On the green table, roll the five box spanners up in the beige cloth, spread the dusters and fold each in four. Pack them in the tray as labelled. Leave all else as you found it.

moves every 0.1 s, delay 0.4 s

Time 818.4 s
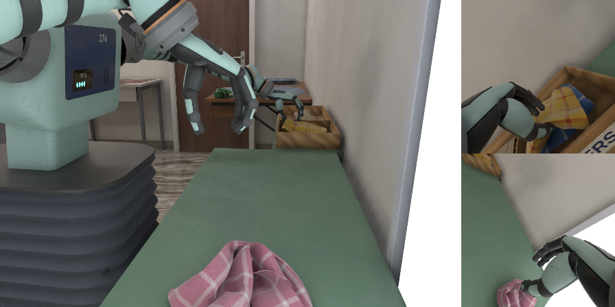C517 R494522360500600500596500528036t513515605i518564606m504563605e426499299 L547555533532594494407533514023t512479605i518443605m503442605e446495564

L493486500500500504500
L494480500500500505500
L494477500501500505500
L494477500501500505500
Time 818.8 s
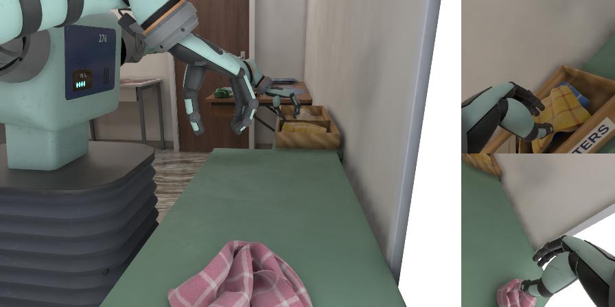C517 R494522360500600500596500528036t513515605i518564606m504563605e426499299 L544552534526596496405526515023t512479605i518443605m503442605e447486564

L494477500501500505500
L494479500501500505500
L496487500
hold
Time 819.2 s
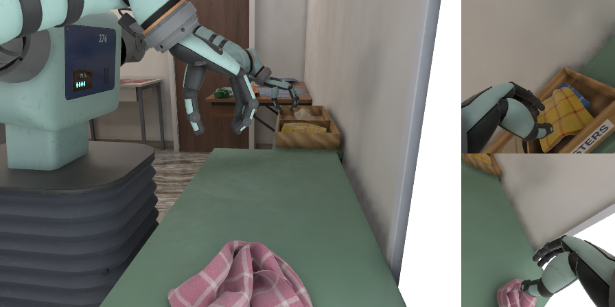C517 R494522360500600500596500528036t513515605i518564606m504563605e426499299 L542544534520598497403520515023t512479605i518443605m503442605e447474561

hold
hold
hold
R496506494500505500500e495505500 L494494487500503502500t500501500i500499500m500499500
